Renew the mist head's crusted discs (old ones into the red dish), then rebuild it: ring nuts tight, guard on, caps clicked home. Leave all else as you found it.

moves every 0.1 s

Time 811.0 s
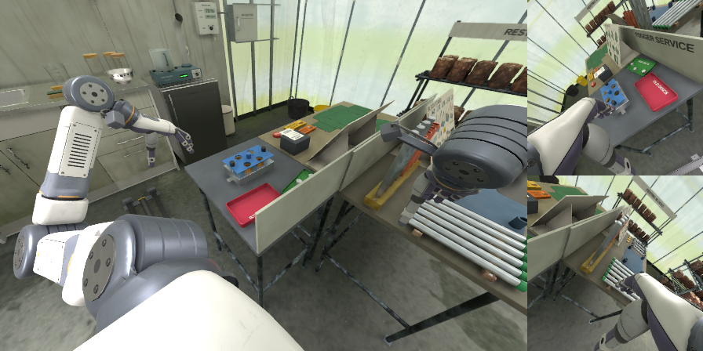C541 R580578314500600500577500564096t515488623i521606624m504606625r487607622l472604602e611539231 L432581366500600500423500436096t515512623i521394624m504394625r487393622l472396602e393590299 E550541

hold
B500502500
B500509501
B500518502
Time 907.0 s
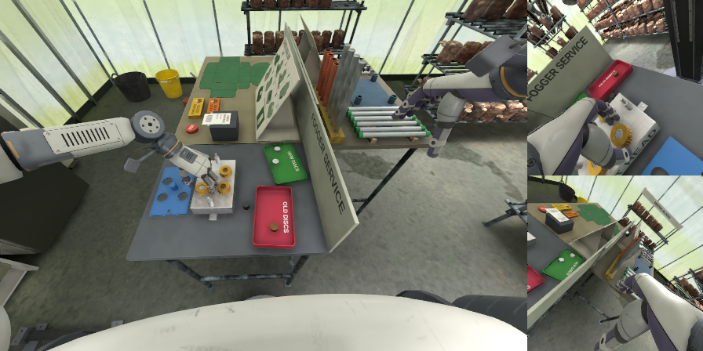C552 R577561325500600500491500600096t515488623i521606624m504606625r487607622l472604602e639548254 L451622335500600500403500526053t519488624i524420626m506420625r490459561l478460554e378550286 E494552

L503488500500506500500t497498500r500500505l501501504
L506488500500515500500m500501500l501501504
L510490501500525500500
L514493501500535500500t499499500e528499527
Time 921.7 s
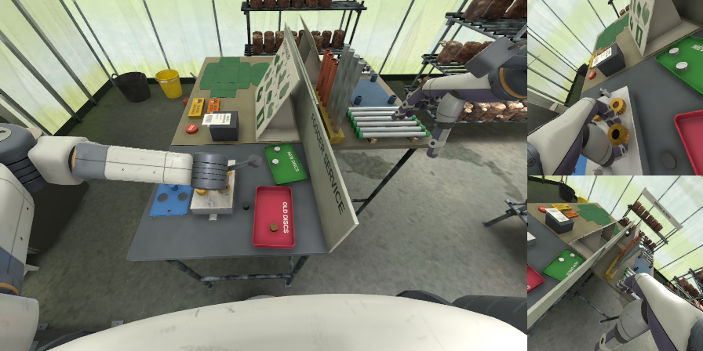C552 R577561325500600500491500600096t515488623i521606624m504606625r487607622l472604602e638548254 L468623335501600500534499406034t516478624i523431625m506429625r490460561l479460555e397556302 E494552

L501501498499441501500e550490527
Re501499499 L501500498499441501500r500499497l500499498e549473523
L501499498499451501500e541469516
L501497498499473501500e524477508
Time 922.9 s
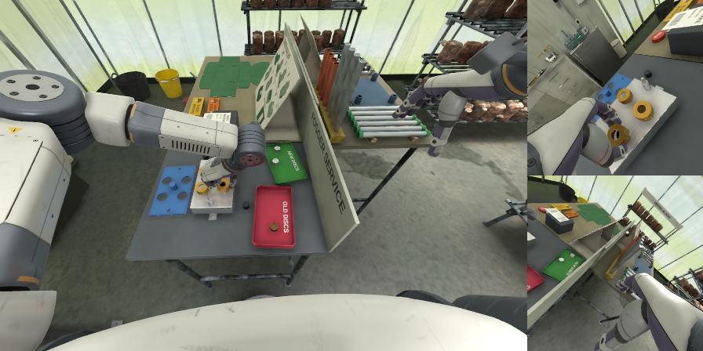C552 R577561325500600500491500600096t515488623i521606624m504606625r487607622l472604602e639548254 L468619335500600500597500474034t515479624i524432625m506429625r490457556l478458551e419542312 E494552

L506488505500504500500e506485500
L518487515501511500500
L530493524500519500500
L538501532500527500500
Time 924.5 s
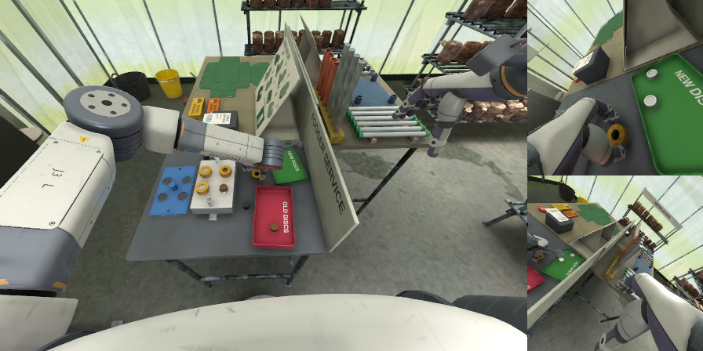C552 R577561325500600500491500600096t515488623i521606624m504606625r487607622l472604602e639548254 L495634357500600500550500413034t515479624i524432625m506429625r490457556l478458551e435549315 E494552

Lt500495499i500502499m500503499
Lt500501500i500499500m500499500
Lt500503500i500497500m500497500
L500499500t500505500i500495500m500495500
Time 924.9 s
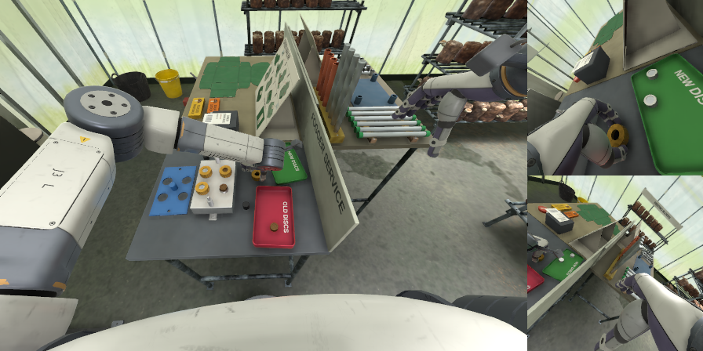C552 R577561325500600500491500600096t515488623i521606624m504606625r487607622l472604602e639548254 L495635357500600500550500414039t515482624i524429625m506427625r490457556l478458551e435550315 E494552

L500496500t500506500i500491500m500493500r500502504l500502504
L499489500t500503500i500493500m500495500r500501504l500501503
L496481498501501500500m500498500r500502507l501502506
L487471490501504500500t500499500r500500504l500500503
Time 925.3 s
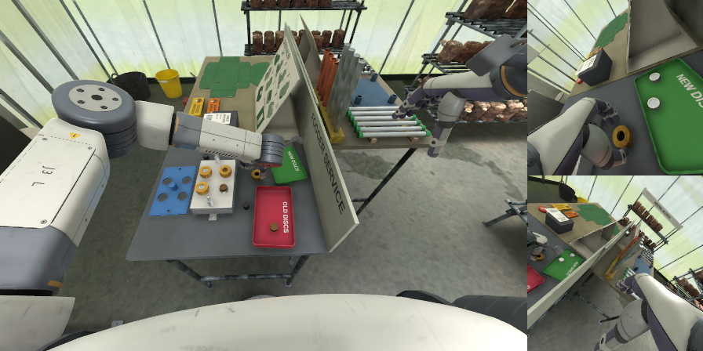C552 R577561325500600500491500600096t515488623i521606624m504606625r487607622l472604602e638548254 L493629356500600500549500413049t515486624i524422625m506421625r490459562l478460556e433547315 E494552

L476466480500508500500r500500503l500500503e464469491
L465468471500511500500r500500502l500500502e454469486
L459474466499513500500r500500502e446472480
L457485463499514500500e444481476
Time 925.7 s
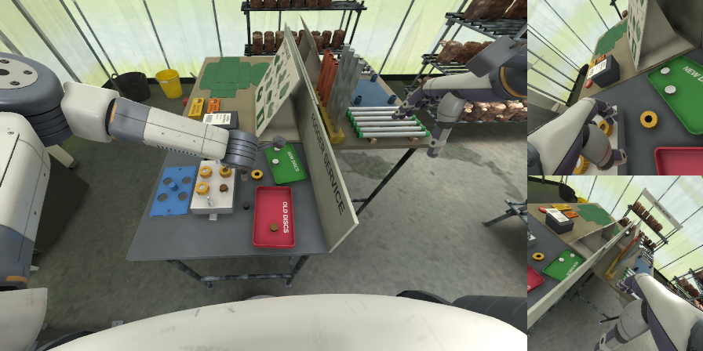C552 R577561325500600500491500600096t515488623i521606624m504606625r487607622l472604602e639548254 L479617344500600500535500406049t515485624i524422625m506421625r490459564l478460558e416536310 E494552

L459494465499514500500r500500502l501500501e448489474
L470505474500511500500r500501501e463498480
L483511485500507500500r500501501l500501501
L493510494l500501501
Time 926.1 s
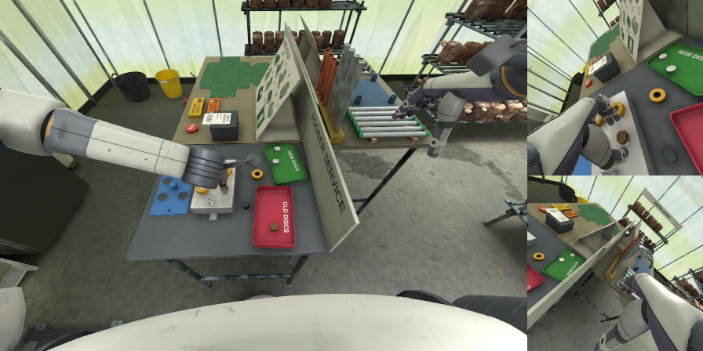C552 R577561325500600500491500600096t515488623i521606624m504606625r487607622l472604602e639548254 L469619335501600501522500402049t515485624i524422625m506421625r490460566l479461559e400533302 E494552

L498504499499501501500
hold
L500500500
hold
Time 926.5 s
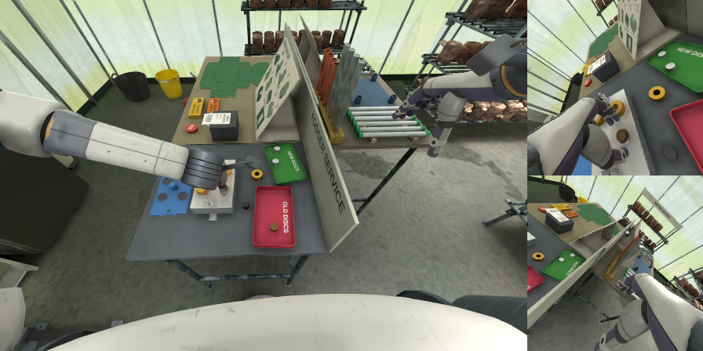C552 R577561325500600500491500600096t515488623i521606624m504606625r487607622l472604602e638548254 L468619335500600500521500402049t515485624i524422625m506421625r490460566l479461560e399534302 E494552

L500502501t500495500i500505500m500505500
L500506502
L500509501m500505500
L500510500t500496500i500504500m500505500
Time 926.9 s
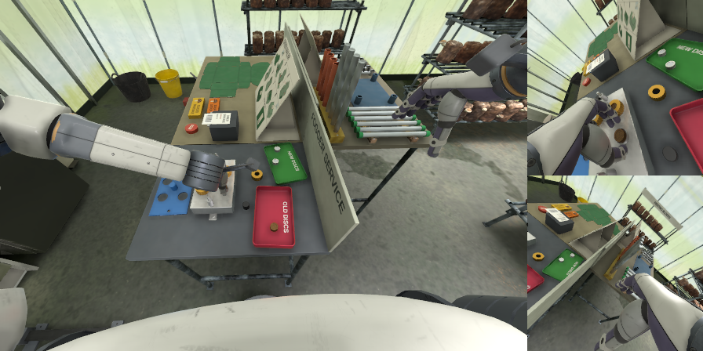C552 R577561325500600500491500600096t515488623i521606624m504606625r487607622l472604602e638548254 L468622335500600500521500402040t515481624i524426625m506426625r490460566l479461560e399535302 E494552

L500507500i500504500m500505500
L500504500t500497500i500504500m500505500
Lt500496500i500504500m500505500
Lt500496500i500504500m500505500
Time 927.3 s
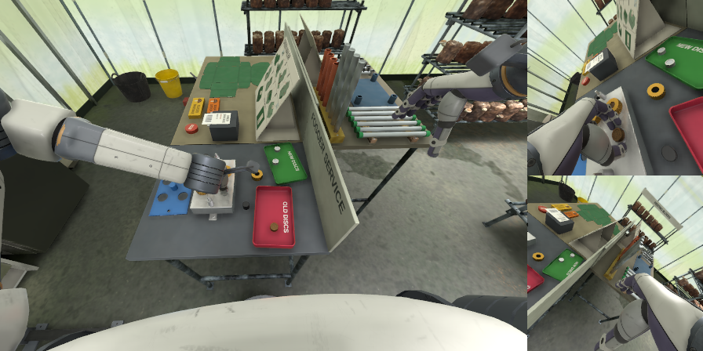C552 R577561325500600500491500600096t515488623i521606624m504606625r487607622l472604602e638548254 L468624335500600500521500402029t515476624i524432625m506433626r490460566l479461560e400537303 E494552

Lt500496500i500504500m500505500
Lt500496500i500504500m500506500
Lt500496500i500504500m500506500
Lt500496500i500504500m500500499
